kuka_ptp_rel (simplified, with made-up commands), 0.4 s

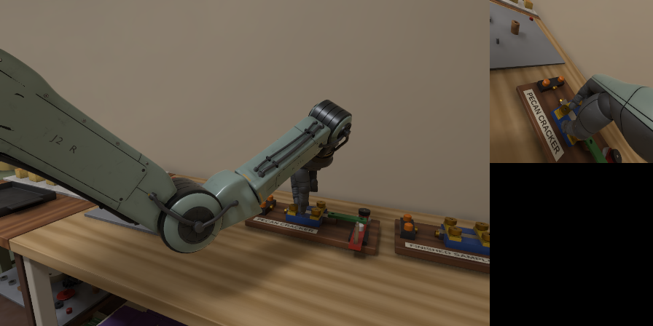R joints 32 41 78 32 -97 -50, 698 -243 70, 0 0 -100, 87 49 0, 16, tips 20 32 148, 20 82 150, 8 53 90, -13 48 80. Torso joints 577. Base. Camera -17 -432 362, 87 43 -24, 44 -90 0

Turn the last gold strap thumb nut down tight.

PTP_REL {A1 -2.50, A2 -3.69, A3 6.94, A4 -0.76, A5 -1.63, A6 3.58}
GRIP(14.3)
SET_base({forward -0.1, left 0.0, turn_left -0.10})
